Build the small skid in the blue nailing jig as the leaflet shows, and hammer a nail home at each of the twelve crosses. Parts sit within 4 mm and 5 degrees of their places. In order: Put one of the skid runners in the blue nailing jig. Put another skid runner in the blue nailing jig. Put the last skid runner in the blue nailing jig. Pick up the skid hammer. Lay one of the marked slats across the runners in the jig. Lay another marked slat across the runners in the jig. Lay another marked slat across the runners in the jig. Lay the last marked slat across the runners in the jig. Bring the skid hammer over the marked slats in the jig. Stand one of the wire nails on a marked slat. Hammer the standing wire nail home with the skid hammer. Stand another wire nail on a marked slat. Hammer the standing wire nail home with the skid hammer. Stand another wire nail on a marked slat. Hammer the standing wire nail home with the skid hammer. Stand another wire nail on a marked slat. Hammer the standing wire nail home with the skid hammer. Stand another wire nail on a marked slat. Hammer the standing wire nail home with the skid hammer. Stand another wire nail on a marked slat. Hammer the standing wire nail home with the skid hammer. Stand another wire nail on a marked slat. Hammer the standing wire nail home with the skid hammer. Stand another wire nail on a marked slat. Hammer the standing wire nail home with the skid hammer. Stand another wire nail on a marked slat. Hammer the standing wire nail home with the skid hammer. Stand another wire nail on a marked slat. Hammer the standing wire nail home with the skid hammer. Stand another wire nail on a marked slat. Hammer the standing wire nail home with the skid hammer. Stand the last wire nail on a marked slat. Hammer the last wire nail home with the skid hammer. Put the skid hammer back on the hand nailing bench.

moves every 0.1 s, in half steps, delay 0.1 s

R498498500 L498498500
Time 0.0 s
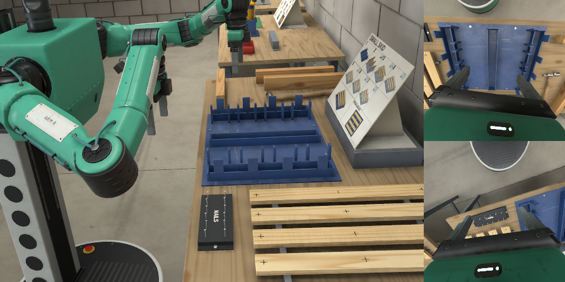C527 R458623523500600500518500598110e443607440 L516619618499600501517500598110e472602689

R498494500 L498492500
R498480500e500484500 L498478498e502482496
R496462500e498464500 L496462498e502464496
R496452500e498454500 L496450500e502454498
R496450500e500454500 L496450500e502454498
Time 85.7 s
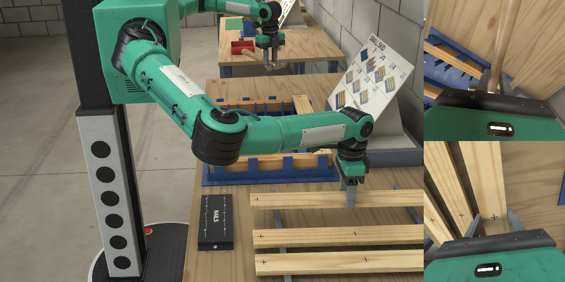C527 R580670496500600500506500600058e498601454 L552644696500600501592500538023e481582756

R479464587500530500500
R475488601500536500500
R473496601500538500500e535510527
R473498601500538500500
R473498603500536500500
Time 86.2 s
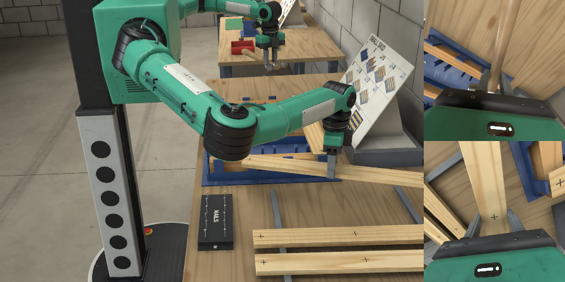C527 R574663520500600500537501593058e503601457 L552644696500600501592500538023e481582756

R473498603500536500500
R473498601500538500500
R473498601502538498500
R473498601502538498500
R473498599500536500500
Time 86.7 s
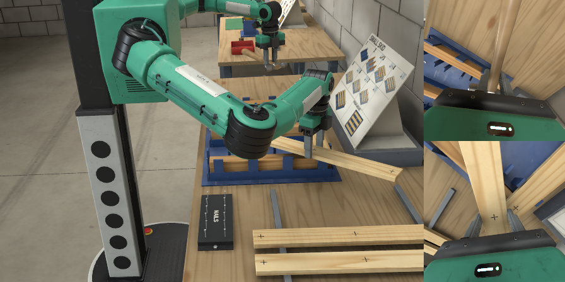C527 R567663548500600500567500574058e514607469 L552644696500600501592500538023e481582756

R473498601500536500500
R473500601502536500500
R473498601502536500500
R473498599500536500500
R473498601500538500500
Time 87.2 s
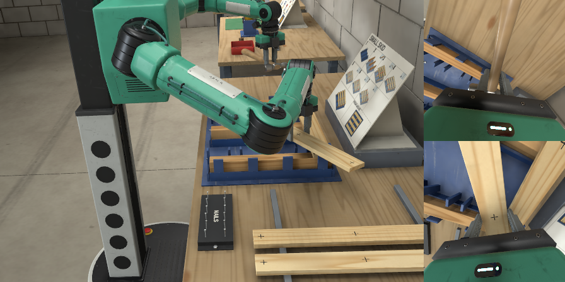C527 R561663576500600500589500546058e525614487 L552644696500600501592500538023e481582756

R473498601502538500500
R473498599502536498500
R473498599500536498500
R475498595500536500500
R478496577502530500500
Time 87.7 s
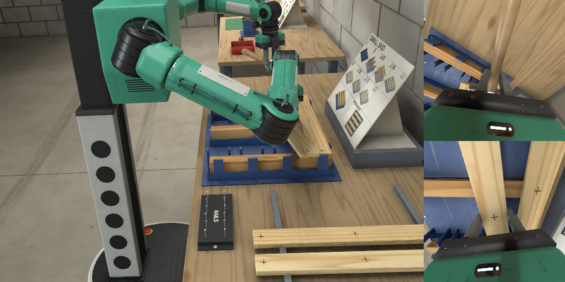C527 R554664603500600499599500512058e533621511 L552644696500600501592500538023e481582756

R482496557502522498500
R491496528
R496498508500502500500
hold
hold
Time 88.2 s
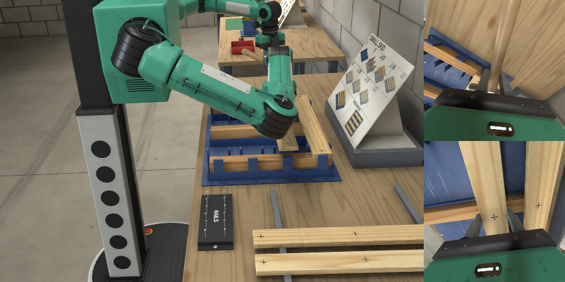C527 R551664614500600500600500498058e534623523 L552644696500600501592500538023e482582756

hold
R496496498500502500500
R496500498
R498508500500504500500
R498514500
R498518498
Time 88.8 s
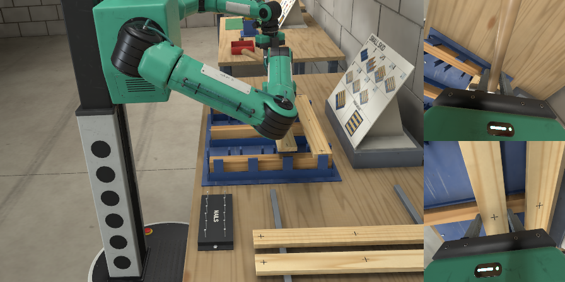C527 R551665614499600500600501496058e534624523 L552644696500600501592500538023e482582756

R498518498
R498518498
R498512498
hold
R496498498500502500500
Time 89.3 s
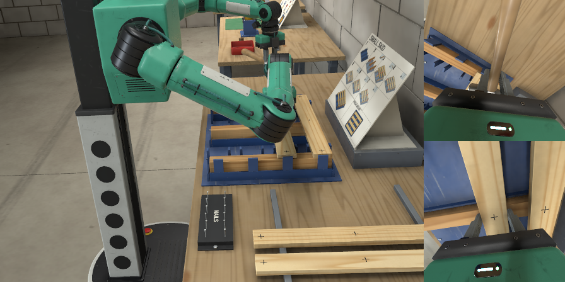C527 R551670614500600500600500496058e533626523 L552644696500600501592500538023e482582756

hold
R498498498500502500500
R498500498500502500520
hold
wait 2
R498482498
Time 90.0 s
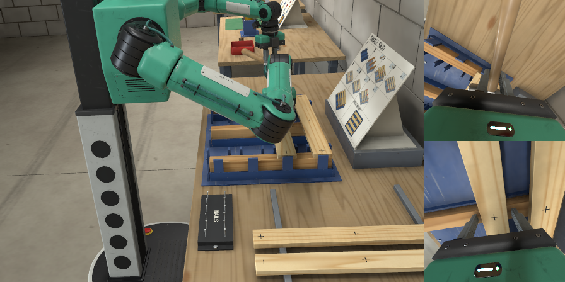C527 R551670614500600500600500495078e533626523 L552644696500600501592500538023e482582756

R498454498e506490506
R498424498e522458503
R498402498e540414497
R500402496e542398497
R500420498e532410497
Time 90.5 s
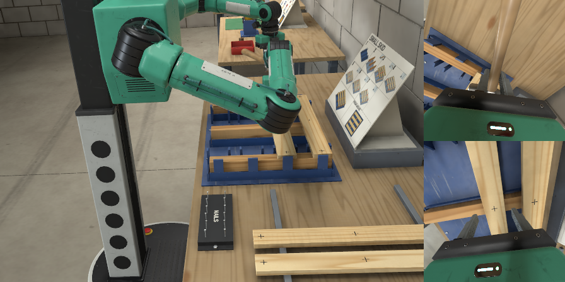C527 R551656614500600500600500495078e538616523 L552644696500600501592500538023e482582756

R498448498e520436499
R498476498e508470500
R498494496e502492502
hold
hold
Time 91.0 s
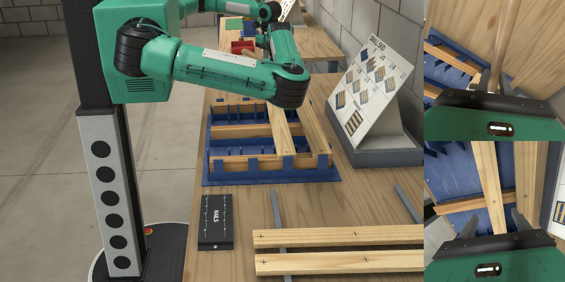C527 R551644614500600500600500495078e542602522 L552644696500600501592500538023e482582756

hold
hold
R496498496
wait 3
R502498496500502500500
R512502486498506500500
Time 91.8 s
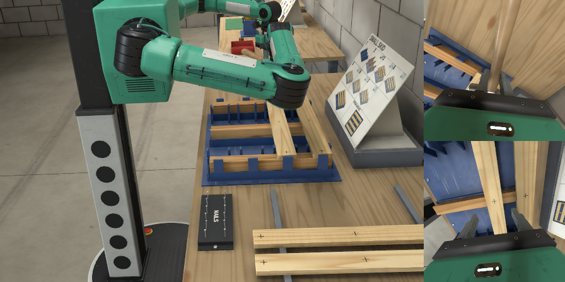C527 R551644614500600500600500495078e542602522 L552644696500600501592500538023e482583756

R527508467498512502500e497494476
R546516443496522502500e495488458
R567522416494532502500e492480444
R583524391494540504500e488476430
R594524367494548504500e481472419
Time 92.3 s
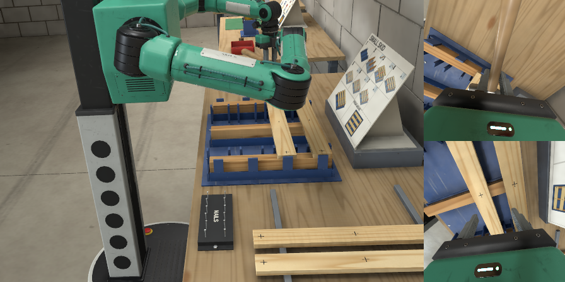C527 R562648602498600497598502479078e541599513 L552644696500600501592500538023e482582756

R597522341494556502500e473470409
R596518315496562500500e465470403
R590512297496564498500e457466401
R579506281496566498500e451464405
R565500272498566496500e445464408
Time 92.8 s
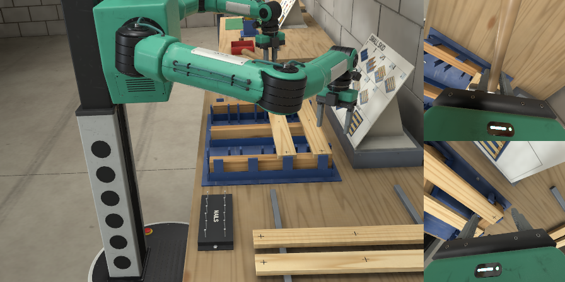C527 R588653558493600495574502432078e533591488 L552644696500600501592500538023e481582756

R545496274500564494500e439472414
R527492283500562492500e436474422
R512488296500556492500e440474434
R498490318498548492500e444482446
R491490350498540492500e453486457
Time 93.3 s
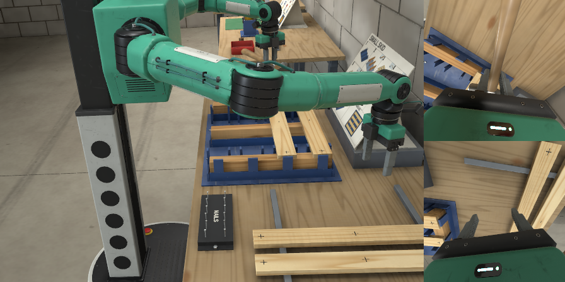C527 R600653499496600500523501403078e516583464 L552644696500600501592500538023e481582756

R488492384500532494500e467490471
R490492422500522496500
R493494462
R496498488
R498498500500500500500
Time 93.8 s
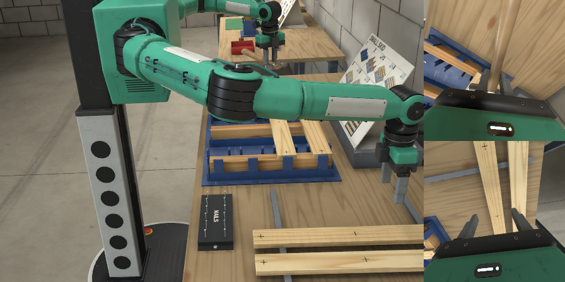C527 R598651471500600500497500400078e506580456 L552644696500600501592500538023e481582756

hold
hold
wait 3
R498498502
hold
hold
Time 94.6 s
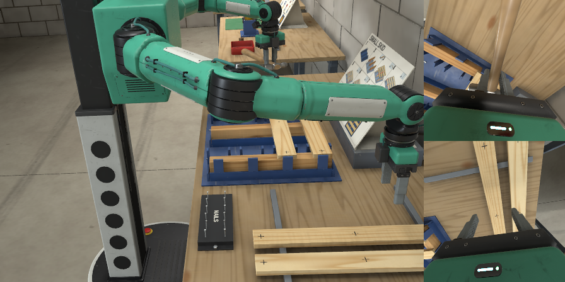C527 R598651471500600500497500400078e506580456 L552644696500600501592500538023e481582756

hold
R484514501
R468534503500502500500
R454554501
R446564504
R446570504
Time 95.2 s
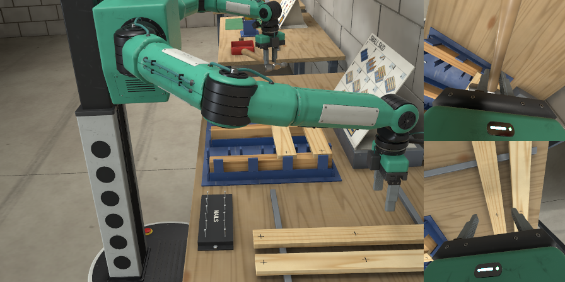C527 R592658472500600500496500400078e503582454 L552644696500600501592500538023e481582756

R452570504
R460566503
R470562503e498514500
R478552501e500514502
R486540500e502516504
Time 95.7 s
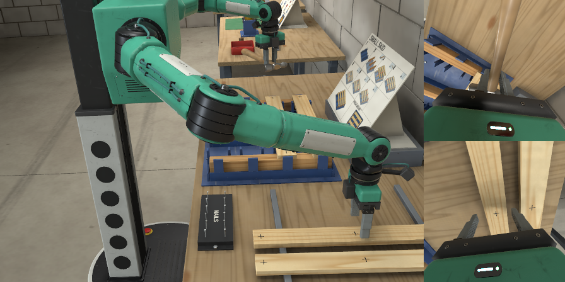C527 R581677473500600500496500400078e497588451 L552644696500600501592500538023e481583756

R492522500
hold
R498498500
hold
R498498500500500500460
R498498500500500500460
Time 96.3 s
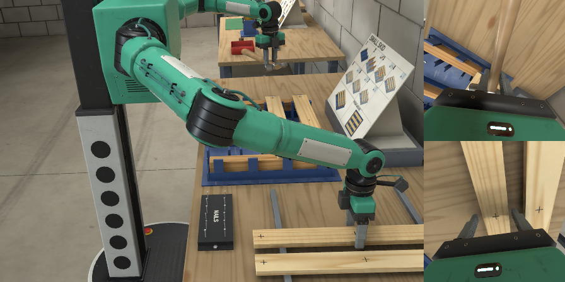C527 R580683473500600500496500400078e497590451 L552644696500600501592500538023e481582756

R498498500500500500460
R498498500500500500490
R498498500500500500490
R498498500500500500490
R498492500
R498470500
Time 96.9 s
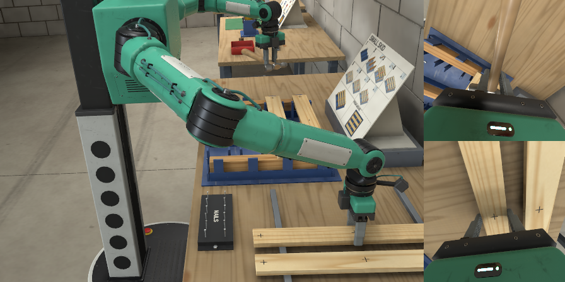C527 R580683473500600500496500400058e497590451 L552644696500600501592500538023e481582756

R498440500
R494414504
R482402511500494500500
R455424529500482500500
R425458548500470500500
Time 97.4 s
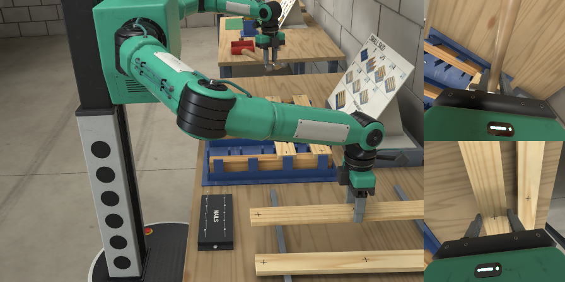C527 R577664474500600500500500400058e492584448 L552644696500600501592500538023e481582756

R410482559500464500500
R406492563502464502500e455492481
R408498565502464502500e466492487
R412500571502464502500
R420500579502462502500
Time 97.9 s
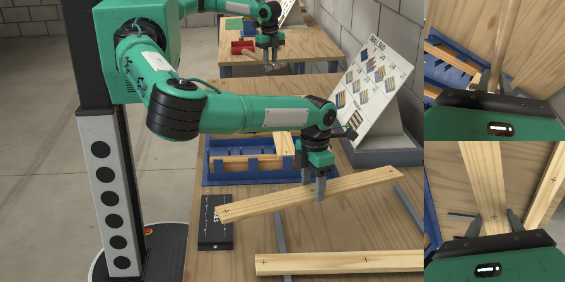C527 R554661491500600499533499405058e479581442 L552644696500600501592500538023e481582756

R429498584502464500500
R439498592502464500500
R447498598500466502500
R457498603500468502500e565504524
R467498605502468500500e577502534
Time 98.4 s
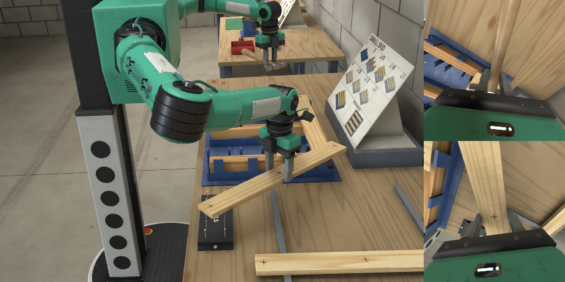C527 R537661515500600499562499421058e481582443 L552644696500600501592500538023e482582756

R475498607502470500500
R479500607500472500500
R483500609500472500500
R487498608502474500500
R489498608502474500500e595512581
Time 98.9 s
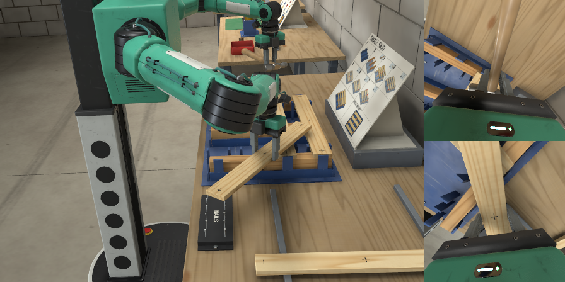C527 R531662544500600499581499441058e505586455 L552644696500600501592500538023e482583756

R487500608502474500500e591510589
R487498608502474500500e585510597
R489498606500474500500
R489500606500474500500
R489500606502474500500
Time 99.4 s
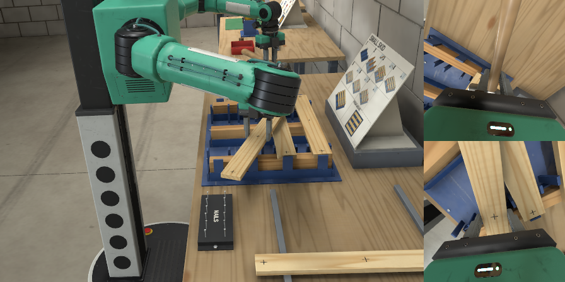C527 R529662574500600499593500463058e529589481 L552644696500600501592500538023e481583756

R489498606502474500500
R489498606502474498500
R489498606502474498500e536506611
R489498602502474500500e527502609
R491498584502478500500
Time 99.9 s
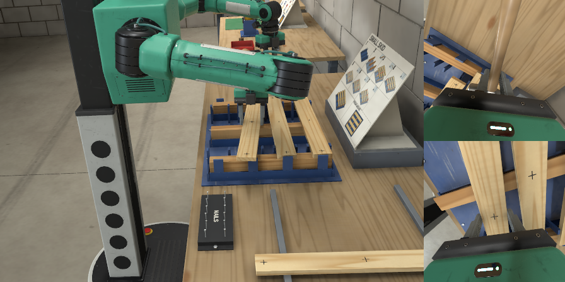C527 R526662604500600499599500487058e542593511 L552644696500600501592500538023e482583756

R494498560502486500500
R495498530502492500500
hold
hold
hold
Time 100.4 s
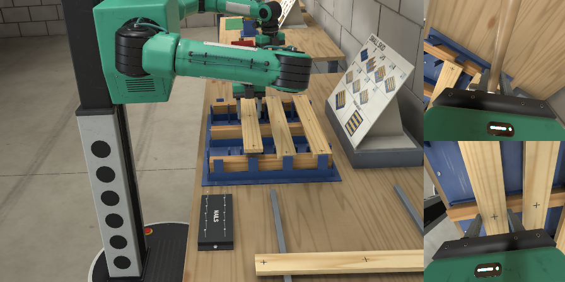C527 R525663615500600500600500497058e545593526 L552644696500600501592500538023e482583756

hold
hold
hold
R500498496
hold
hold
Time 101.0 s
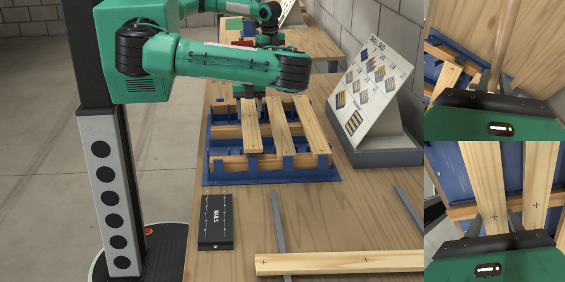C527 R525663615500600500600500497058e545593525 L552644696500600501592500538023e482583756

hold
R496506498500502500500
R494516496
R494520496500502498500
R496520496
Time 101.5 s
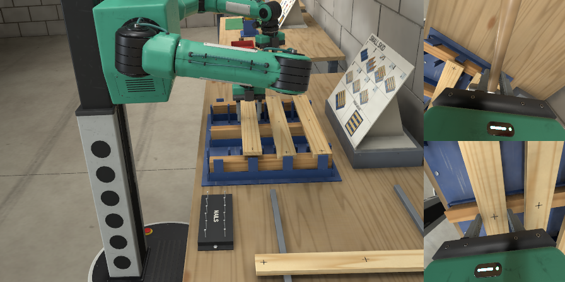C527 R525665615500600500600500496058e544595525 L552644696500600501592500538023e482583756

R498520498500500500500
R498520498
R498512498
hold
hold
R498504498500500500520
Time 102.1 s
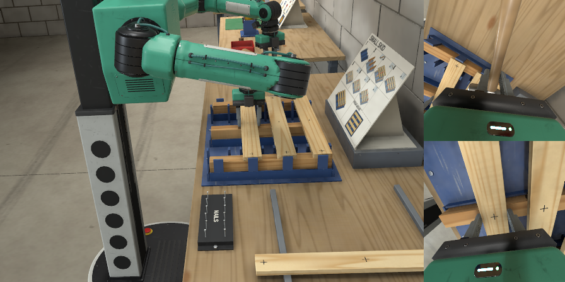C527 R525670615500600500600500496058e544597526 L552644696500600501592500538023e482583756

hold
hold
hold
R496482496
R498454496
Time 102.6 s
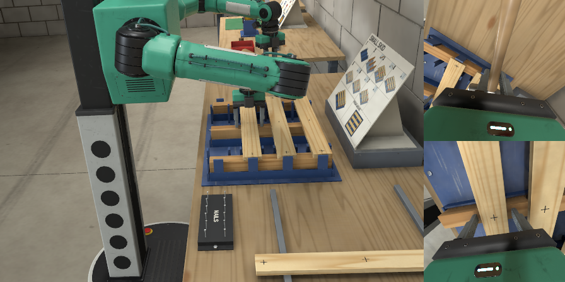C527 R525671615500600500600500496078e544598526 L552644696500600501592500538023e482583756

R507436480500506500500
R521430453500514500500
R530446425500520500500
R535470407500524500500
R539488399500526500500
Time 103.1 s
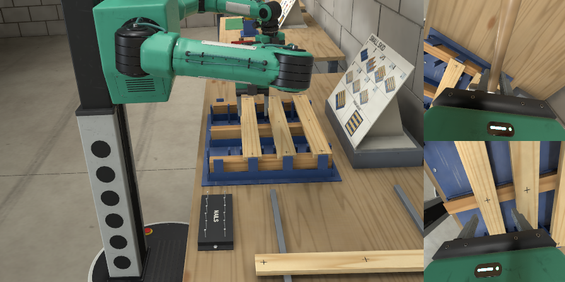C527 R529656606500600500599500487078e543589515 L552644696500600501592500538023e482583756

R541496397500526500500
R541496397498528500500e459484401
R541496397498528500500e455482409
R541496399500528500500
R541496399500526500500
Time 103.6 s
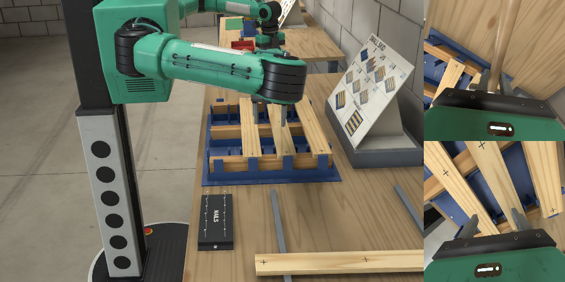C527 R541654578500600500593500462078e533585487 L552644696500600501592500538023e481582756

R541494397498526500500
R541494397498528498500
R541496399500528498500
R541496397500526500500e444488444
R541496397500526500500
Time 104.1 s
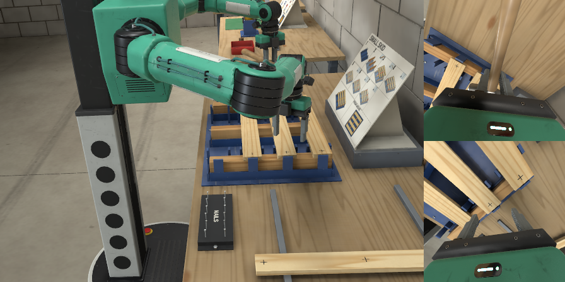C527 R552653551500600500580500440078e517584466 L552644696500600501592500538023e481583756

R541496399498528500500
R541496399498528500500
R543494399500526498500
R541496397500526498500
R541496399498528500500e469492479
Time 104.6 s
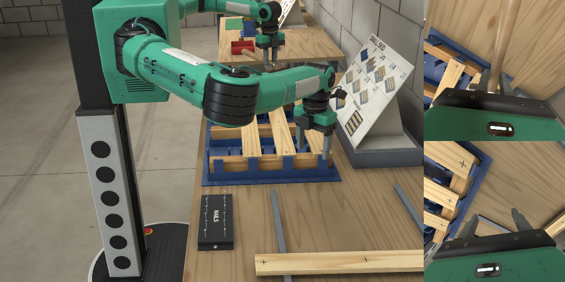C527 R564652523500600500562500422078e503582454 L552644696500600501592500538023e481582756

R541496399498528500500e480492487
R543494399498528498500e482494489
R541494399500526498500
R541494397500526500500
R541496397498526500500
